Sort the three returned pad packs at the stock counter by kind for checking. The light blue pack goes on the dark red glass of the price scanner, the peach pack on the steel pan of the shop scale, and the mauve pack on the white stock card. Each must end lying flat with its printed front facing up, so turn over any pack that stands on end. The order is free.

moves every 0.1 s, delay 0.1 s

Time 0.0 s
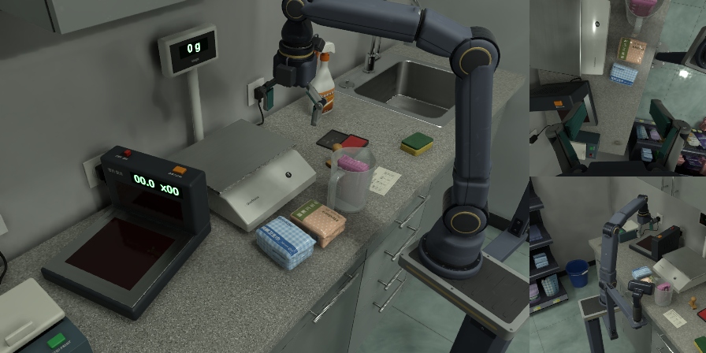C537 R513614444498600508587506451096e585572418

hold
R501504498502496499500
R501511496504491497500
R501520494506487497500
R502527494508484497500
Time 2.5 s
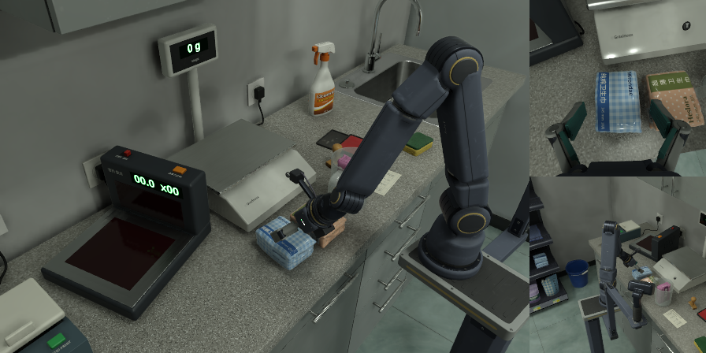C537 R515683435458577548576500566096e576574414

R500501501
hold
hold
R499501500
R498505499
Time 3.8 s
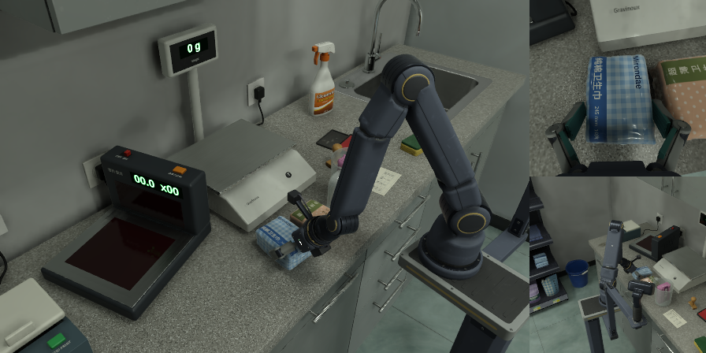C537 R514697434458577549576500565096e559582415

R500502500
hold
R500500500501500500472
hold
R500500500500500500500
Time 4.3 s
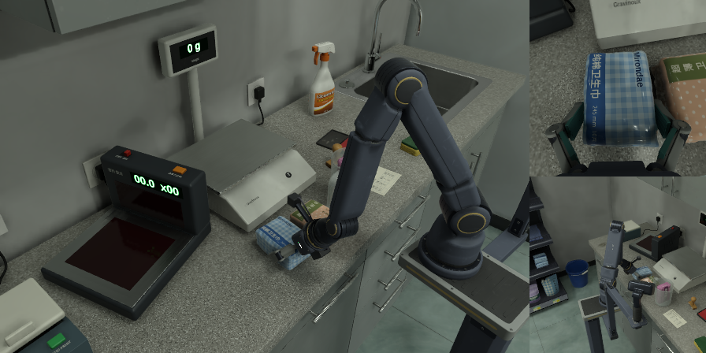C537 R514699434458576549576500565096e556583415

hold
hold
hold
hold
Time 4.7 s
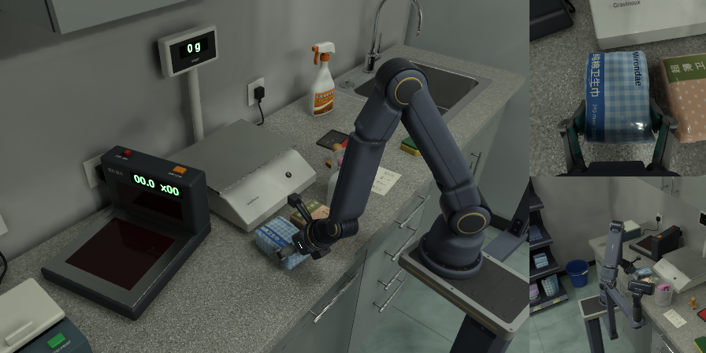C537 R514698434458576549576500565078e556583415

hold
hold
R500501500500500500495
hold
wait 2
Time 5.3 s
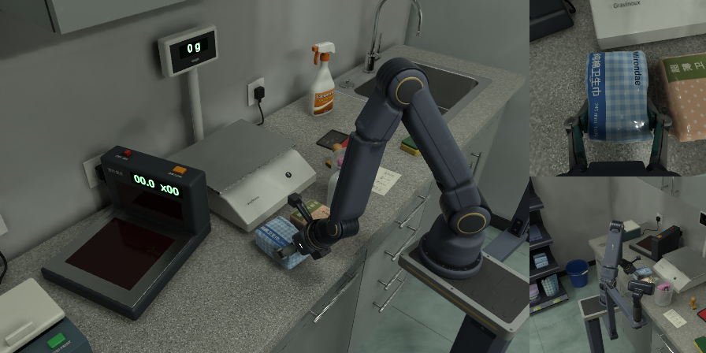C537 R514698434458576549576500565072e556583415

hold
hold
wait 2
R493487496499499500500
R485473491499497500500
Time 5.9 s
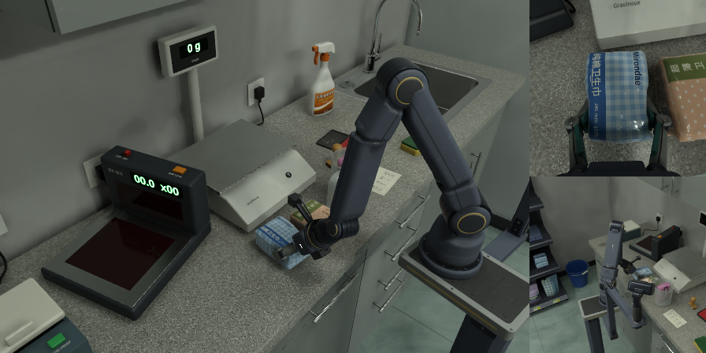C537 R514698434458576549576500565071e556583415

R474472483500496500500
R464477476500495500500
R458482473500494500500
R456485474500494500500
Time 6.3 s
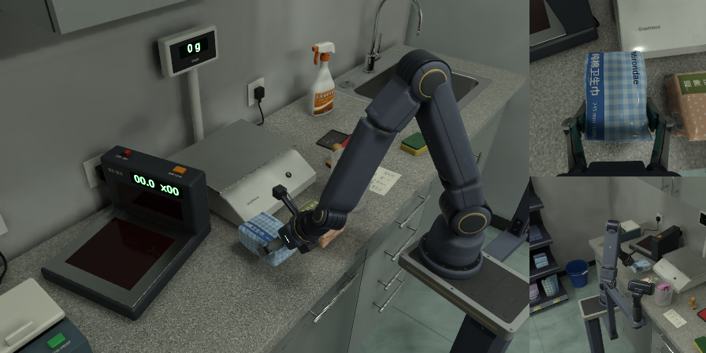C537 R503687427456577546572500569075e564579412

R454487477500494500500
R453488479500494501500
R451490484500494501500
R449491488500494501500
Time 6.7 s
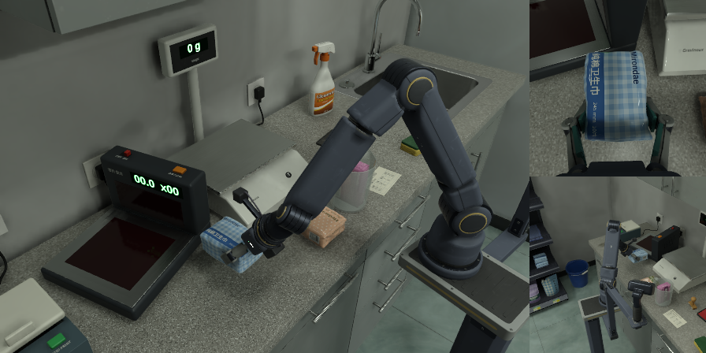C537 R483682417452577542566500575075e557582411

R448492494500494501500
R448494498501494501500
R448496503501494501500
R447497508500494501500
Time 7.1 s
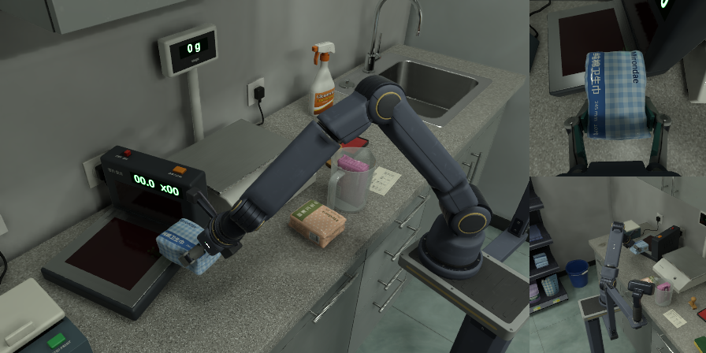C537 R460678413449577538559500581070e546591413

R448498513500494501500
R449500517500494501500
R450504519500494501500
R452507521500494501500
